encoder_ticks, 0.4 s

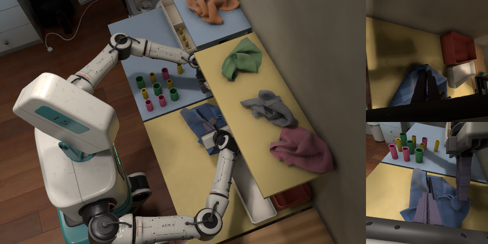R joints 73 17 -87 73 111 -49 -54, 505 111 58, -5 73 -68, 100 7 0, 3. L joints 78 43 -95 71 -52 47 -168, 606 146 50, 22 -67 -70, 1 -72 69, 4. Torso joints 302. Base. Camera 267 -600 1515, 9 46 -88, 93 -35 -9
2873,2242,1057,2877,3312,1490,1437,3,2930,2540,972,2850,1451,2580,137,4,302,0,0,2048

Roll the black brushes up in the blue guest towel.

2879,2250,1045,2905,3292,1501,1466,25,2929,2540,974,2850,1453,2581,135,0,302,0,0,2048
